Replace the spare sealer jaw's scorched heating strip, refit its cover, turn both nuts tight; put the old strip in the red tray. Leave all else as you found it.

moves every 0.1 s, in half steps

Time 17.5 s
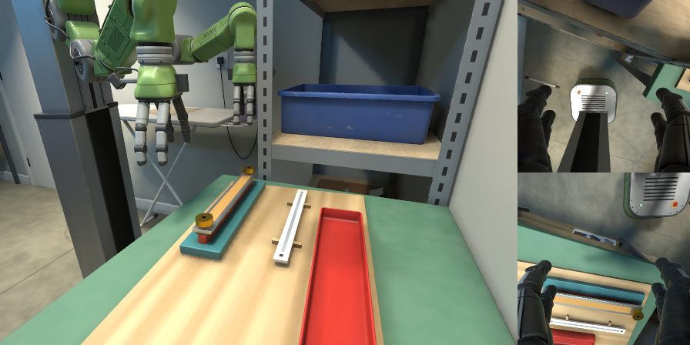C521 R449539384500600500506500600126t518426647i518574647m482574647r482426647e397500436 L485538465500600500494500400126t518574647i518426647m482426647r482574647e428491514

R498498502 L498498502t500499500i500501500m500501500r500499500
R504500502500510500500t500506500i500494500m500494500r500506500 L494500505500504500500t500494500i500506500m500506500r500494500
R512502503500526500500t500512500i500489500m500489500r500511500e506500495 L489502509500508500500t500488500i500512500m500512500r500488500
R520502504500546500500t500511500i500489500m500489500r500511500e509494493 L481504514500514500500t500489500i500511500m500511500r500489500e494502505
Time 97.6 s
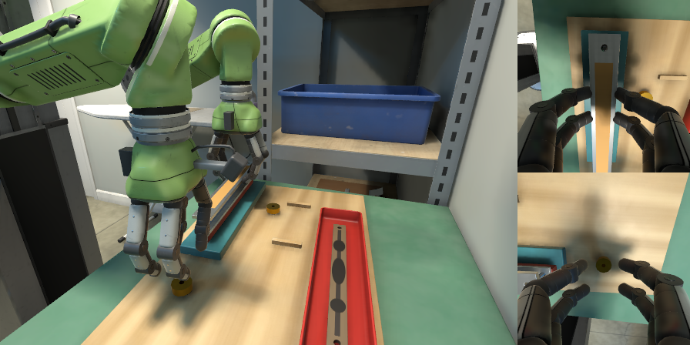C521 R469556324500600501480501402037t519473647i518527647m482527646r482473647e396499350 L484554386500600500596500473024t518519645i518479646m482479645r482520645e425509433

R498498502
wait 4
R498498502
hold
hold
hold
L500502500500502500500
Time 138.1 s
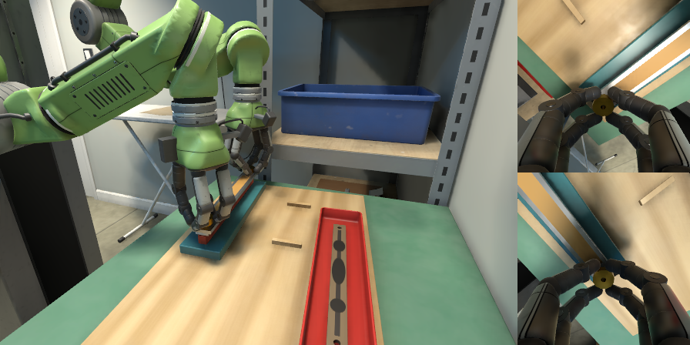C521 R473556347500600501564501423011t519486646i518513646m482513646r482487646e400518353 L488556402500600499417500444013t519515646i518486646m482488646r482513646e421503440

R496500500500448500500t499495500i500507500m500508501r500492501 L498498502500450500500t500504501i500494501r500506501
R498500500500422498500i500502500m500502500r500498500 L500500500500424500500i500499500m500497500r500502500
R500500500500402498500t500501500m500499500r500501500 L498500500500404500500t500498500i500501500m500501500
R498500500500394500500t500501500i500499500m500498500 L498498500500396500500m500502500
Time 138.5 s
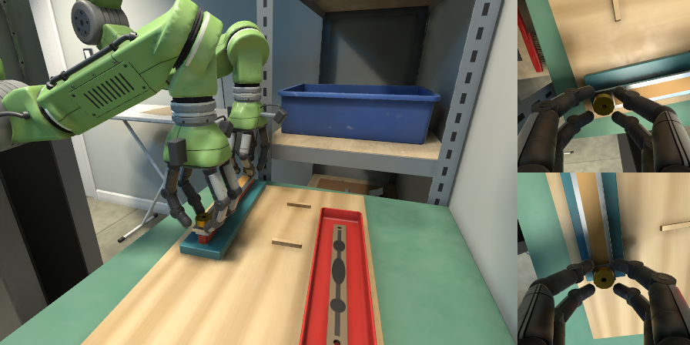C521 R473557347500600501595500469023t518480646i518519646m482520647r482480646e399518353 L488557403500600499458499409022t519519647i518481646m482480646r482519646e422505440

R498498500500392500500 L498498500500396500500
R496498500500390500500 L498498500500396500500
R498498500500390498500 L498500502500396500500
R498500502500392498500 L498500502500396500500
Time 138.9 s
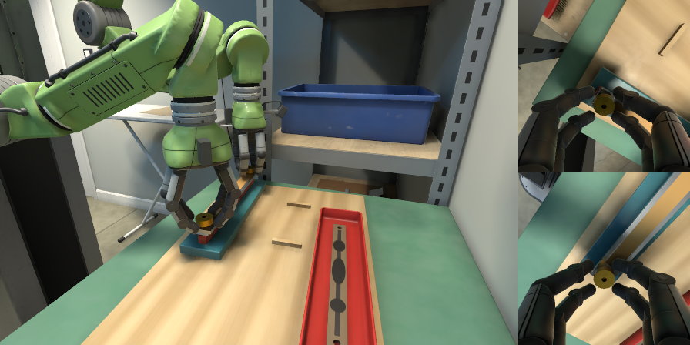C521 R473556347500600501587499549021t518481646i518519646m482518647r482481647e399516353 L489556403500600499535499406021t518518647i518481646m482481647r482519646e422507440

R498500502500392500500 L498500500500394502500
R498498500500392500500 L498498500500394502500
R498498500500392500500 L498498500500394500500
R498498500500392498500 L498498500500396500500
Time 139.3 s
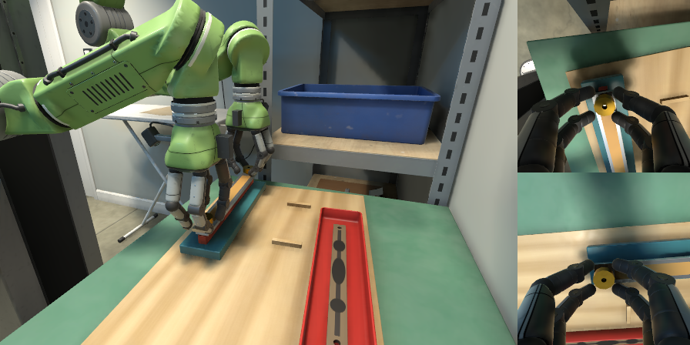C521 R473556347500600501523499597021t518481646i518519646m482518647r482481647e399514353 L488556403500600499592500461021t518518647i518481646m482481647r482519646e422510440

R498498502500392498500 L498498500500396500500
R498498500498392498500 L498500502500396500500
R498500500500390500500 L498500500500394502500
R498500500500392500500 L498500502500394502500
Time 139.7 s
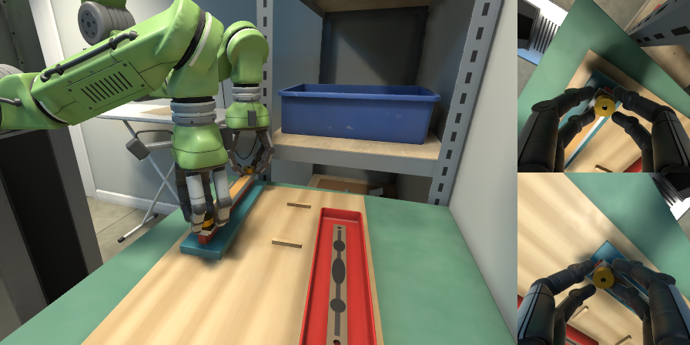C521 R473556347500600500444500583021t518481646i518519646m482518647r482481647e398512353 L488557403500600499592500538021t518518647i518481646m482481647r482519646e423512440

R498498500500392500500 L500498500500394500500
R498498502500392500500 L498498500500396500500
R498498502500392498500 L498498500500396500500
R498498500500392498500 L498500502500396500500
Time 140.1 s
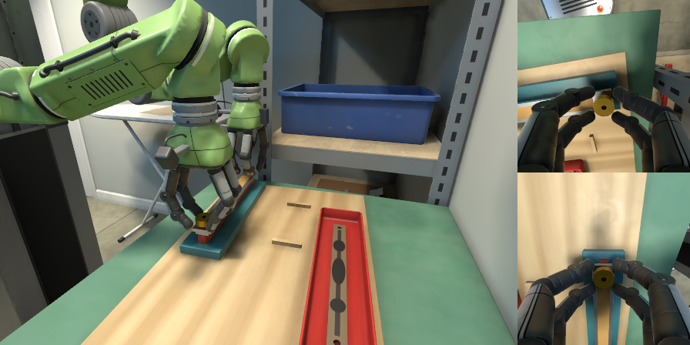C521 R473556347500600500401500514021t518481646i518519646m482518647r482481647e397509353 L488557403500600500536500593021t518518647i518481646m482481647r482519646e423514440

R498498500500392498500 L498498500500396500500
R498500500500392500500 L498498500500396502500
R498498500500392500500 L500498500500396500500
R498498500500392500500 L498500502500394500500
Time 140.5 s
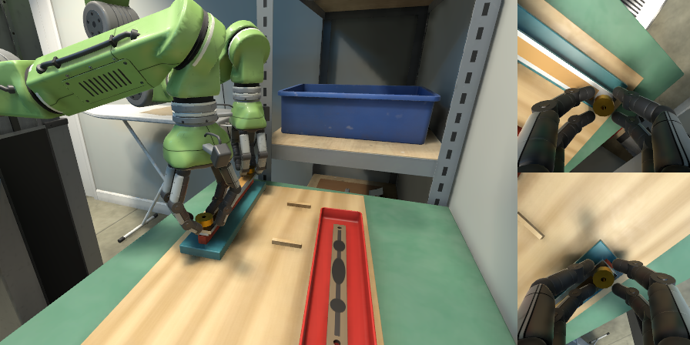C521 R473557347500600500423500437021t518481646i518519646m482518647r482481647e397506353 L489557403500600500459500591021t518518647i518481646m482481647r482519646e424515439

R498498500500396498500 L498498502500398500500
R498500502500412498500 L498498502500414500500
R498498502500434500500 L498498500498438500500
R498498502500464500500 L498500500500466500500
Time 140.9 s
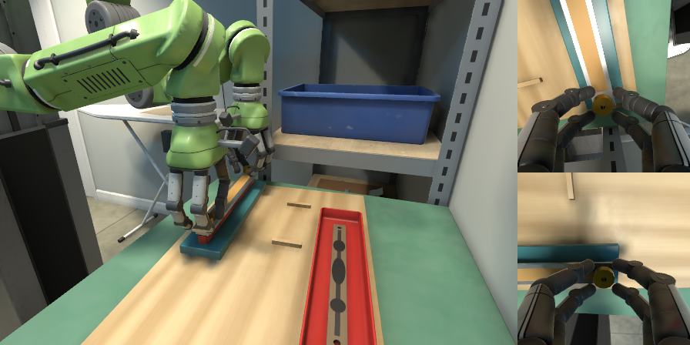C521 R473556347500600500478500402021t518481646i518519646m482518647r482481647e396504353 L488556403500600500412500548021t518518647i518481646m482481647r482519646e424516439

hold
hold
hold
Rt500504500i500495500m500495500r500505500 Lt500495500i500504500m500505500r500496500
hold
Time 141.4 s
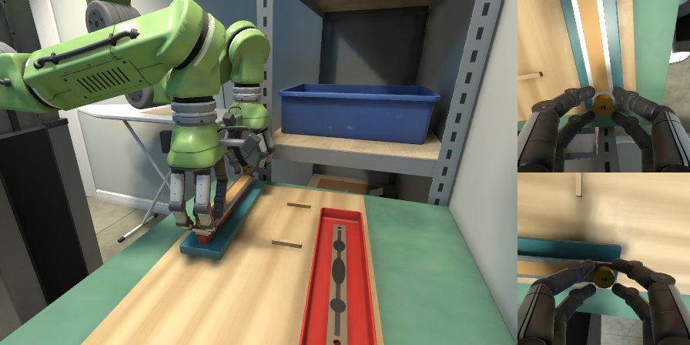C521 R473556347500600500483500402019t518482646i518518646m482517647r482482647e396504353 L489557403500600500410500544019t518517647i518482646m482482647r482518646e424516439

Rt500504500i500495500m500495500r500505500 Lt500495500i500504500m500505500r500495500
Rt500504500i500495500m500495500r500505500 Lt500495500i500505500m500505500r500495500
Rt500504500i500495500m500495500r500505500 Lt500495500m500505500r500495500
Rt500504500i500495500m500495500r500505500 Lt500495500i500505500m500505500r500495500
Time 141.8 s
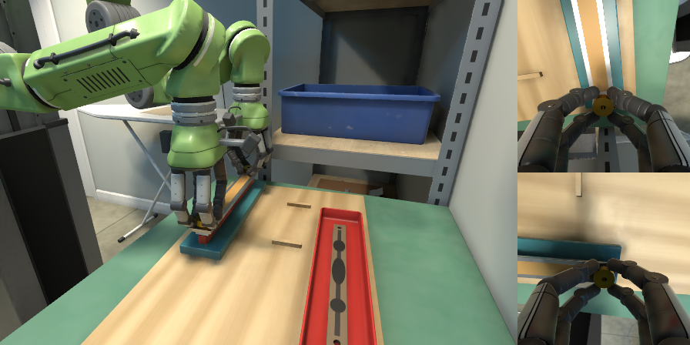C521 R473556347500600500483500402007t518488646i518511647m482511647r482488647e396504353 L489557403500600500410500544007t518510647i518487646m482488647r482512646e424516439

Rt500504500i500495500m500495500r500505500 Lt500495500i500505500m500505500r500495500
Rt500504500i500495500m500495500r500505500 Lt500499500i500505500m500500499r500495500
Rt500504500i500495500m500495500r500505500 Lt500498499i500501499m500503499r500499499
Rt500505500 Lt500490495i500512494m500514494r500488494
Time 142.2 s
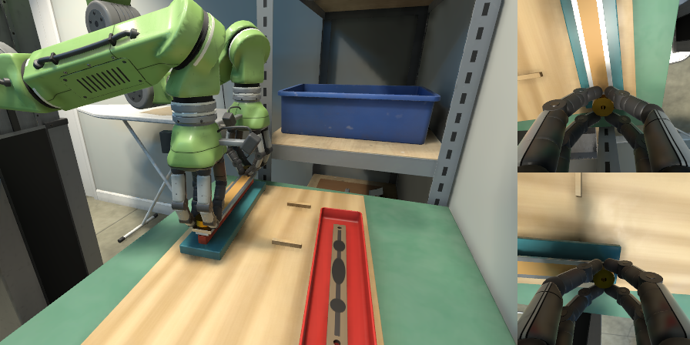C521 R473556347500600500483500402000t518492647i518508647m482507648r482493647e396504353 L488557403500600500410500544002t519508647i518490647m482489647r482509647e424516439

Rt500508497i500487494m500486494r500513494 Lt500482491i500523487m500526487r500477487
Rt500517491i500475485m500474485r500525485 Lt500478487i500530481m500532480r500470481
Rt500521487i500468479m500467478r500532479 Li500529482r500473483
Rt500517490i500472483m500473482r500527483 Lm500529482
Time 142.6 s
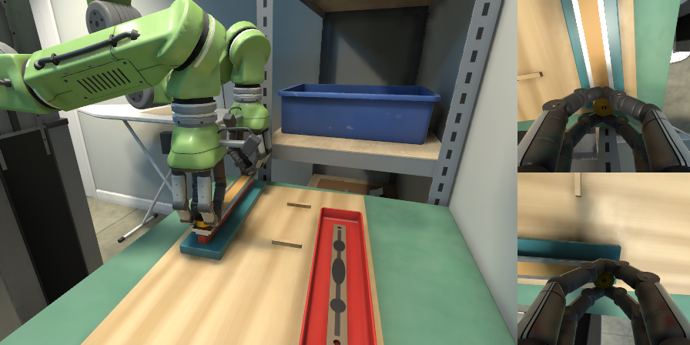C521 R473557347500600500483500402000t519497645i518503645m482503646r482498645e396504353 L489557403500600500410500544000t519502645i518493645m482494645r482504644e424516439

R498496500500514500500t499514492i500476486m500475485r500524486 L496496500498510500500t499482489
R498496500500538500500t499512493i500478488m500478487r500521488 L496496500498532500500
R498496500500566500500 L498496500500554500500
R498498500500594500500 L498496500500576498500
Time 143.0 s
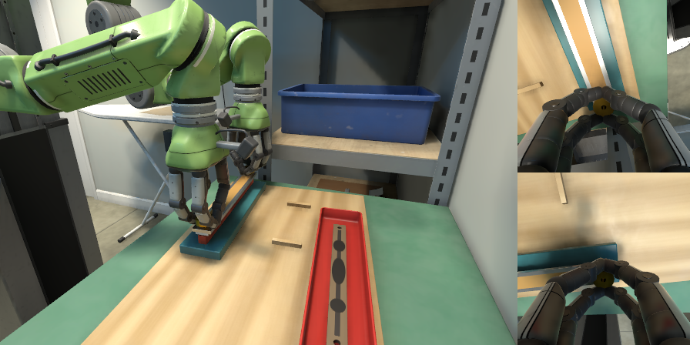C521 R473557347500600500456500410000t520497645i518503646m482503646r482498645e396505353 L489557403500600500422500563000t519502645i518492645m482495645r482505644e424516439

R498498500500608500500t499514493i500477486m500476486r500523487 L498496500500588498500
R498498500500612500500t499516491i500474484m500473483r500525484 L498496502500590500500
R500498500500612500500t499518489i500472481m500470480r500528481 L498496502500590500500
R500498500500614500500t498519488i500471480m500469479r500529480 L498498502500590500500
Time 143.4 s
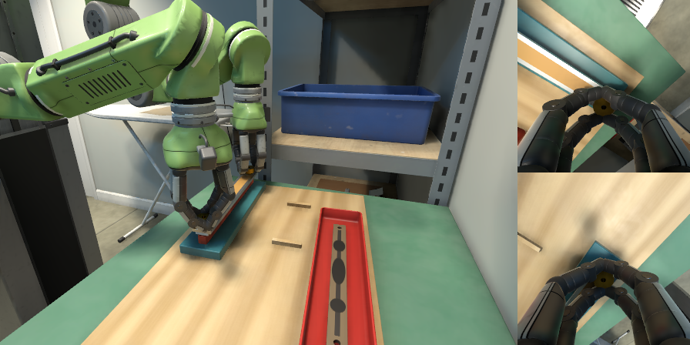C521 R473557347500600501404500473000t520497645i518503646m482504647r482498645e397508353 L489557402500600500479500598000t519502645i518492645m482495645r482504644e424515439

R498498500498612500500r500529481 L498496502500590500500
R498498500498612500500 L498496502500590500500
R498498500500612500500 L498496502500590498500
R498498500500612500500 L498496502500590498500
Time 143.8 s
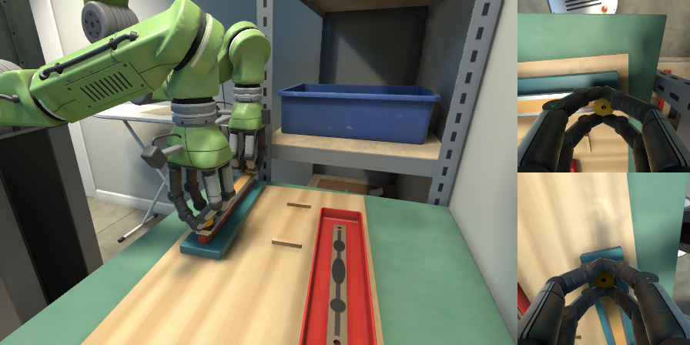C521 R473557347500600500416500555000t519496645i518503646m482504647r482498645e397511353 L489557402500600500545500589000t519502645i518492645m482495645r482504644e423513439

R498498500500614500500 L498498502500590500500
R498498500500614500500 L498496502500590500500
R498498500500612502500m500468478 L498496502500590498500
R498498500500612502500 L498496502500592498500
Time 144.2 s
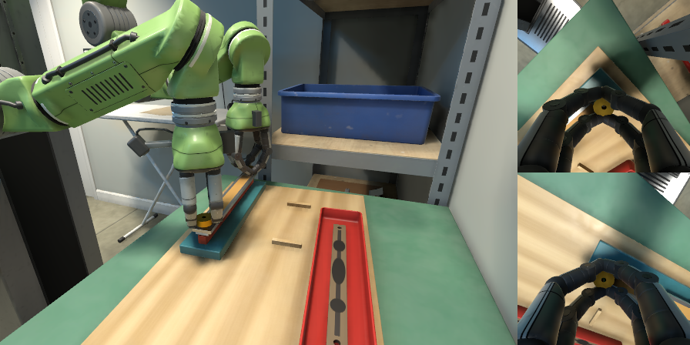C521 R473557347500600500487500599000t519496645i518503646m482505647r482498645e398513353 L489557402500600499592500540000t519502645i518492645m482495645r482505644e423512440

R498498500500612500500 L498496502500590500500
R498498500500612500500 L498498502500590500500
R498498500500612500500 L500498502500590498500
R498498500500612500500t499518490i500474483m500470481r500525484 L498496502500590498500
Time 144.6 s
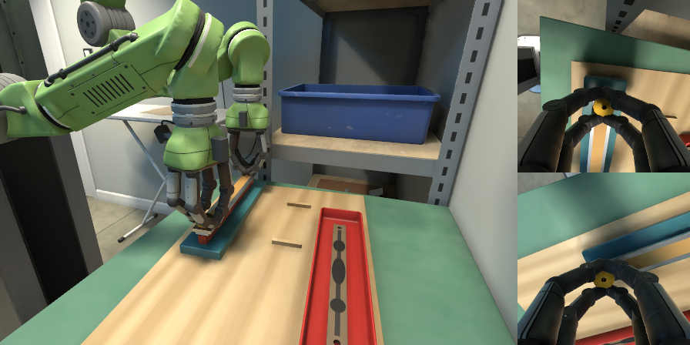C521 R473557347500600500566499575000t519496645i518502646m482505647r482499645e399516353 L489557403500600500596500473000t519502645i518492645m482495645r482505644e423510440

R498498500500602500500t499515492i500478486m500473484r500522487 L500496502500582500500
R498498500500582500500t499515493i500479488m500475486r500519489 L500498500500566500500
R498498500500552502500t499517491i500477486m500473484r500521487 L498498500500542498500
R498500500500522502500t499519489i500475484m500469481r500523485 L498496500500518498500
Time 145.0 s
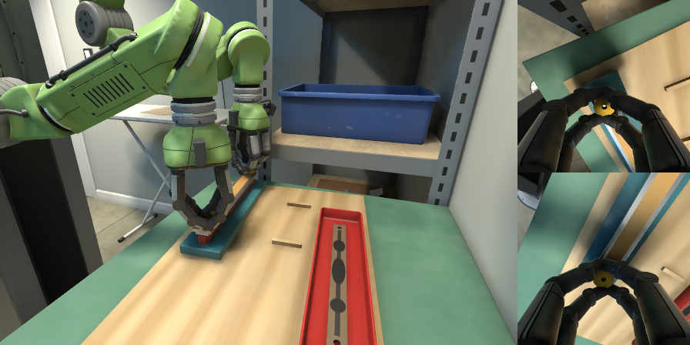C521 R473557347500600500597500524000t519493647i518503646m482507648r482499645e399517353 L489557403500600500572500430000t519502645i518492645m482495645r482505644e422509440

R498500500500506500500t499522488i500472481m500466478r500526483
Rt499523487i500470480m500464477r500527482
Rm500466477
hold
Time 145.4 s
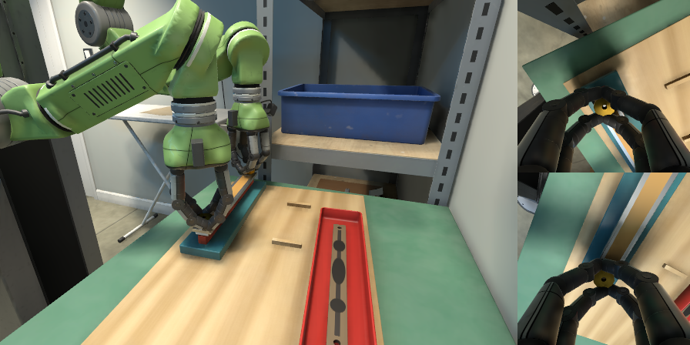C521 R473557347500600500598500521000t519493647i518503646m482507648r482500644e399517353 L489557403500600500570500429000t519502645i518492645m482495645r482505644e422509440

Rm500465477
hold
Rm500464477
Rm500465477
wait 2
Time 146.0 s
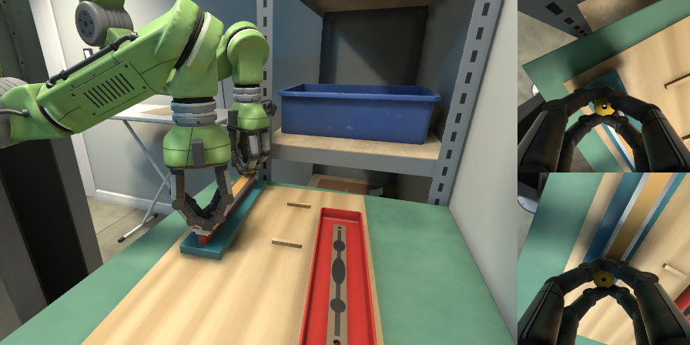C521 R473557347500600500598500521000t519493647i518503646m482508648r482500644e399517353 L489557403500600500571500429000t519502645i518493645m482495645r482505644e422509440

R498500500500524500500 L500496500500526500500
R498500500500550500500 L500496498500550500500
R498500500500558500500m500463476 L498496498500556500500
R498500500500554500500 L498496500500552500500m500526483
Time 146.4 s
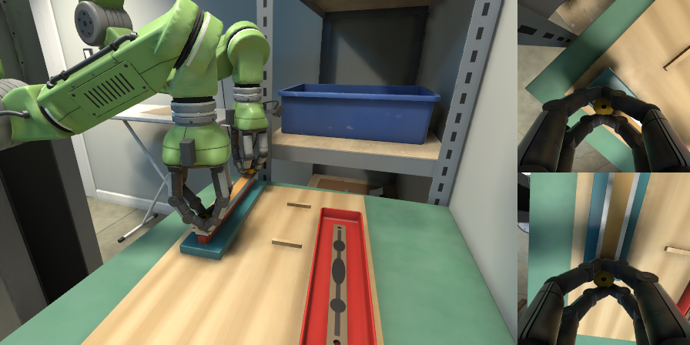C521 R473556347500600500599500488000t519493647i518502646m482509648r482501644e399518353 L489557402500600500543500410000t520501644i518494644m482497645r482504644e422508440

R498500500500534500500 L498496500500534500500
Rm500463476
Lr500474484
Rm500462476
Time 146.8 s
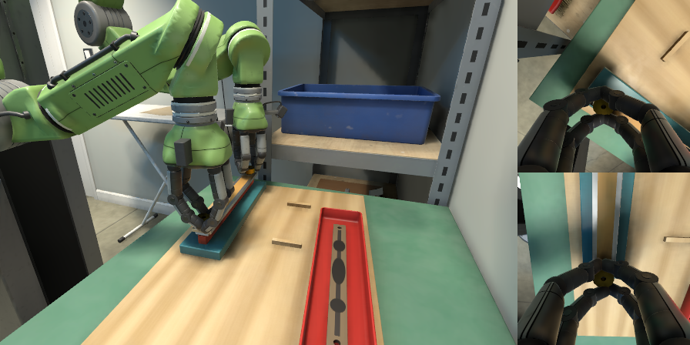C521 R473556347500600500598500478000t519493647i518503646m482509649r482501644e399518353 L489557402500600500534500406000t520500644i518494645m482498644r482504644e422507440

R498500502500504500500 L498496500500504500500
R498500502500524500500 L498496500500524500500i500528483
R498500502502546500500 L498496500500546498500
R498500502502556500500 L498496500500556498500
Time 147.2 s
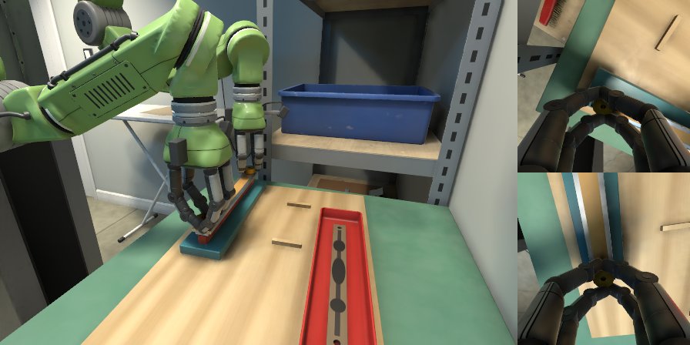C521 R473556347500600500590500457000t519493647i518503646m482509649r482501643e400518353 L489556402500600500511500401000t520499643i518493646m482498644r482505645e422507440

R498500502500554500500 L498498502500552500500r500473483
R498500502500536500500 L498498502500532500500
L498498502500512500500i500530481
Rm500463476 Lt499486492
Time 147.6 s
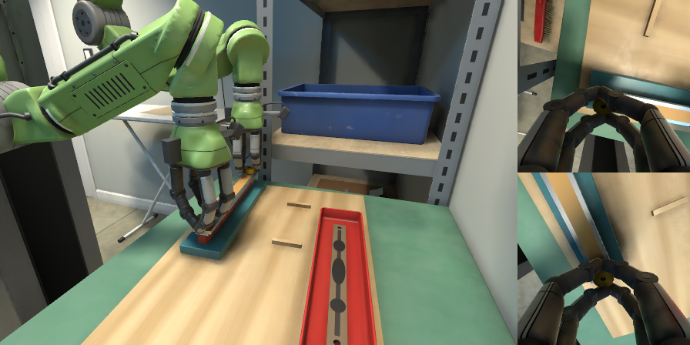C521 R473556347500600500579500439000t519493647i518503646m482509649r482501643e400518353 L489556402500600500490500400000t520498642i518492646m482499644r482506645e422506440

Lr500471482
hold
Li500531481
L498500502
Lr500471482
Li500532480
hold
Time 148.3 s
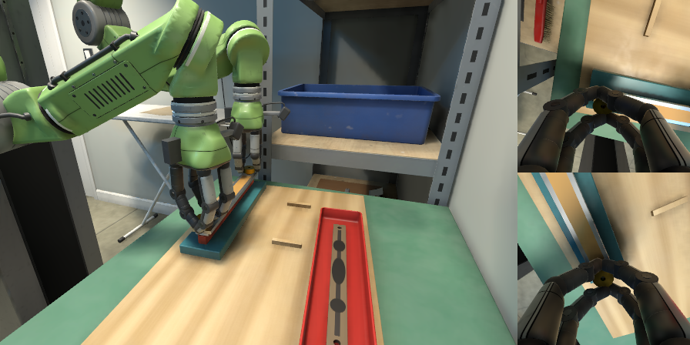C521 R473556347500600500579500439000t519493647i518503646m482509649r482501643e400518353 L489556402500600500491500400000t520498642i518490648m482499643r482506646e422506440

L498500504i500533479
hold
R498500502500512500500 L498500502r500470481
R498500502500534500500
R498500502500548500500
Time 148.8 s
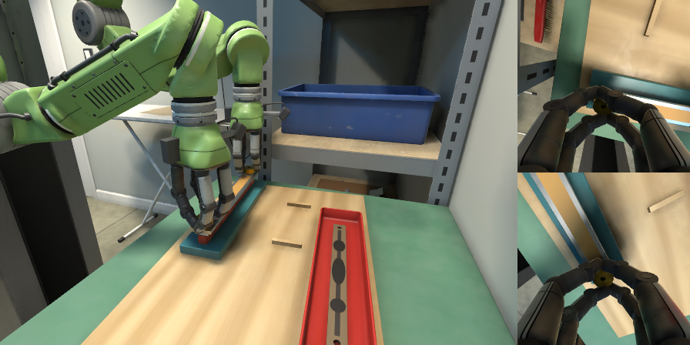C521 R473556347500600501572500430000t519493647i518503646m482509649r482502643e400518353 L489557402500600500490500400000t520498643i518490648m482500643r482507646e422506440

R498500502500552500500
R498500502500542500500
hold
R499500506500506500500m500462476
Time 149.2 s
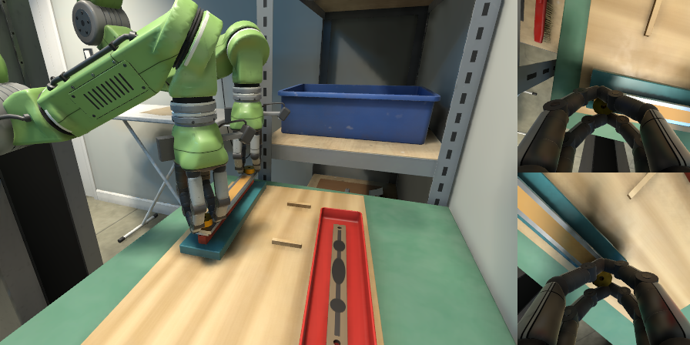C521 R473556347500600501551500414000t520497645i518503646m482509649r482502643e400519353 L489557402500600500490500400000t520498643i518490648m482500643r482507646e422506440

hold
hold
Rt499515491i500475483m500467479r500520487 Lt499490494i500529482m500519488r500474483
Rt499498498i500495494m500488491r500499498 Lt499508501i500510493m500500498r500493494
Rt499477501i500521500m500514497r500475503 Lt499528504i500486498m500476503r500517500
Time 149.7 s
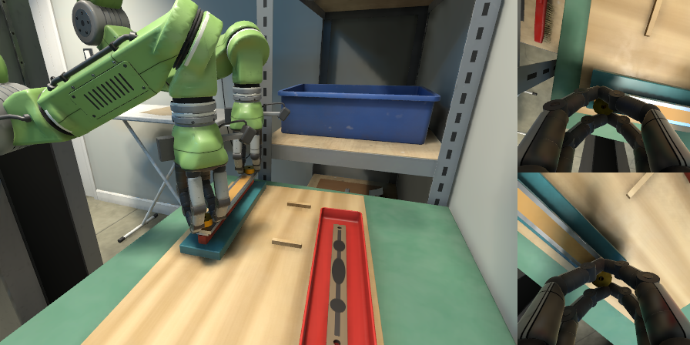C521 R473557346500600500550500413000t520495644i518503645m482511648r482501642e400519353 L489557403500600500491500400000t520501642i518492645m482499642r482508645e422506440

Rt499470502i500530501m500523498r500466504 Lt499534504i500476500m500468504r500525500
Rt499471502i500532502r500460505 Lt499530503i500472502m500467504r500524502
Rt499486501i500516501r500461504 Lt499513500i500485501m500482501
Rt499497500i500505500r500488500 Lt500503500i500495500m500494500
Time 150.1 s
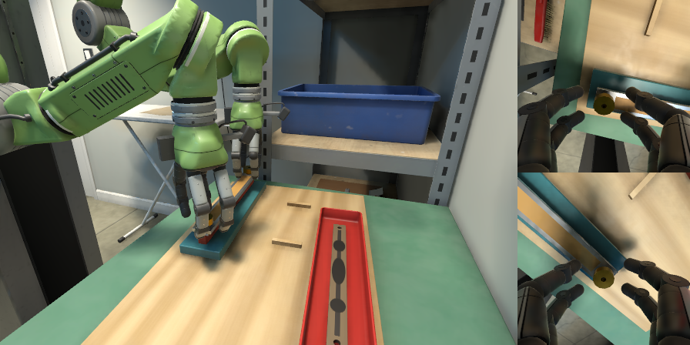C521 R473556347500600500550500413053t519464647i518534647m482532646r482461646e400519353 L489557403500600500491500400053t518535646i518466647m482466646r482532647e422506440

Rt500502500r500501500 Lt500498500
Rr500507500 Li500501500m500501500
L498498500
R496496500t500501500 L498494500m500501500
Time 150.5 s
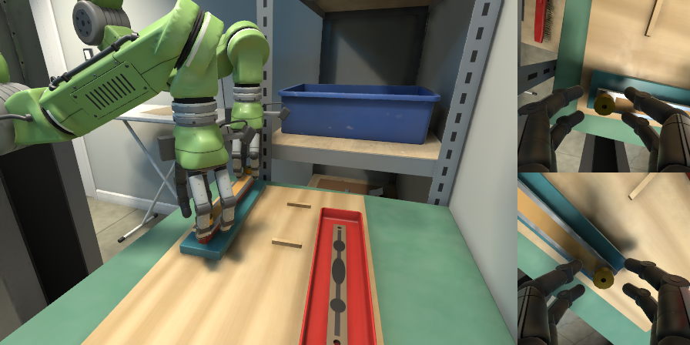C521 R473557347500600500550500413051t519466647i518534647m482533646r482466646e400519353 L489556403500600500491500400050t519533647i518467647m482466646r482533647e422506440

R496490500 L498490500
R498482500 L498484502
R500474500 L498476502
R498466496 L494464501
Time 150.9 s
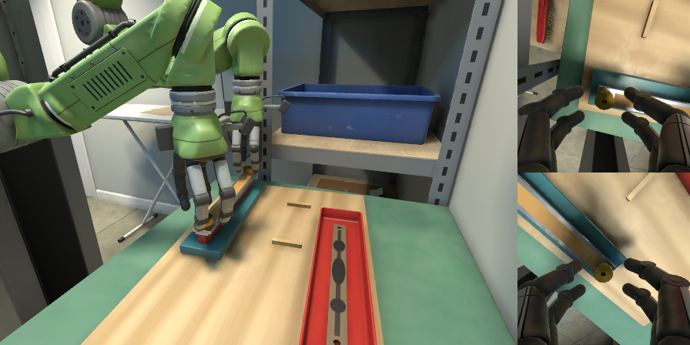C521 R473552347500600500550500413050t519467647i518534647m482533646r482467646e401518353 L489552403500600500491500400050t519533647i518467647m482467647r482533647e422504440

R497456488 L484456502
R496450476 L474452503
R494452460 L456454502
R497456448 L444458503
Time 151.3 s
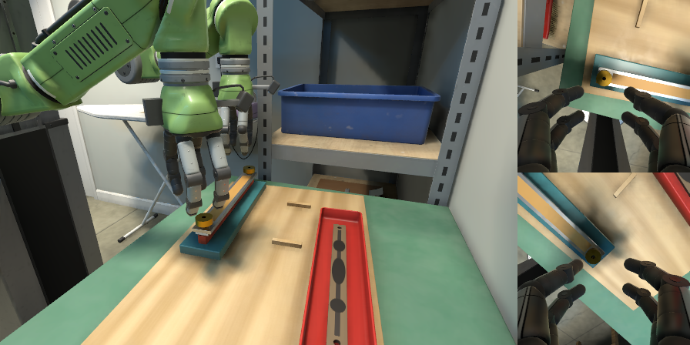C521 R472542340500600501550501413050t519467647i518534647m482533646r482467646e401509352 L482542403501600500491500400050t519533647i518467647m482467647r482533647e419501441

R497462448 L446464503
R498468454 L454470502
R499476464 L462476502
R499482474 L472484503
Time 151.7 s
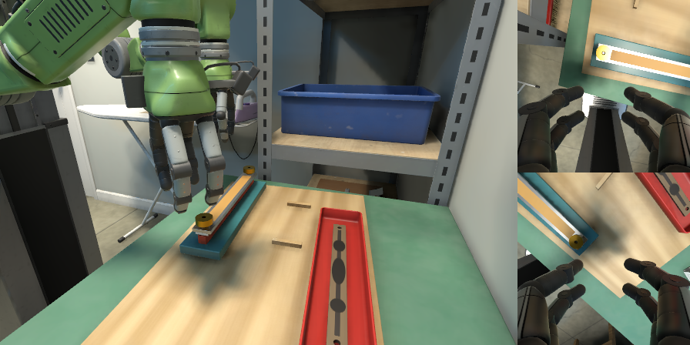C521 R472536331500600501550501413050t519467647i518534647m482533646r482467646e402502349 L472536404501600500491500400050t519533647i518467647m482467647r482533647e412498445

R497490488 L484492502
R498496498
hold
hold
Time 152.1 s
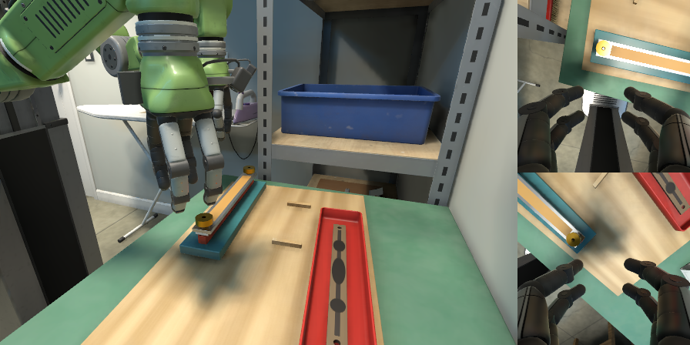C521 R472536330500600501550500413050t519467647i518534647m482533646r482467646e402501349 L471535404500600500491500400050t519533647i518467647m482467647r482533647e411497445

hold
R498498500
hold
hold
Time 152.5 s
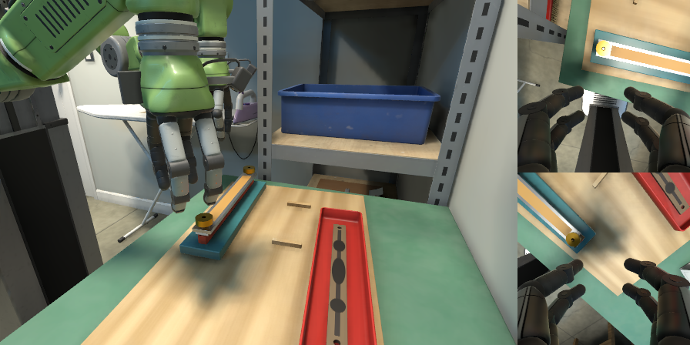C521 R472535330500600500550500413050t519467647i518534647m482533646r482467646e402501349 L471535404500600500491500400050t519533647i518467647m482467647r482533647e411497445

done
